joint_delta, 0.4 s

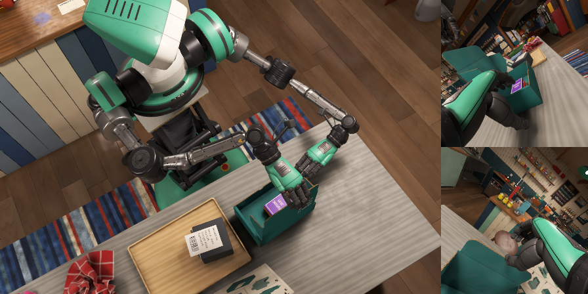R joints 100 7 -77 72 38 -78 64, 652 57 1198, 38 -1 -93, 93 -1 38, 37, tips 15 21 124, 21 73 125, 4 73 125, -12 74 122, -27 76 109. L joints 45 32 -17 61 103 -94 -81, 534 214 950, -1 -50 -87, -6 86 -50, 88, tips 15 5 124, 21 -98 125, 4 -98 125, -12 -99 122, -27 -95 107. Torso joints 292. Base. Camera 927 -293 2395, -40 20 -89, 60 79 -9

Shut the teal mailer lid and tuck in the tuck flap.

R500499500498500502499500t500500500i500500500m500500500r500500500l500500500 L493503503509501501504499t500499500i500500500m500500500r500500500l499497498 B500500500
